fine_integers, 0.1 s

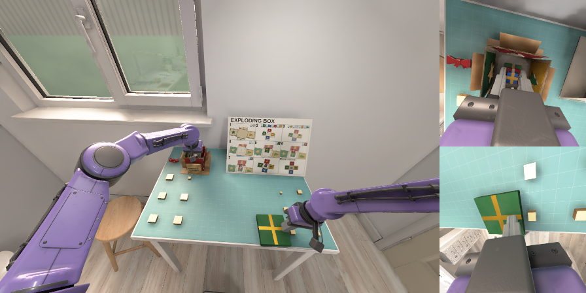R 382 -223 44, 7 28 -96, 3 -96 -27, 0. L 719 181 70, 35 1 -94, 2 -100 0, 28. Base. Camera 134 6 625, 77 6 -64, 7 -100 0
38228,-22304,4422,-28613,-316,-1016,0,71893,18112,7033,-30852,-344,-5505,2847,0,0,0

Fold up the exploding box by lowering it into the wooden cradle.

38351,-22497,4436,-28969,-387,-913,17,71933,18113,6734,-30861,-344,-5471,2842,1,0,1
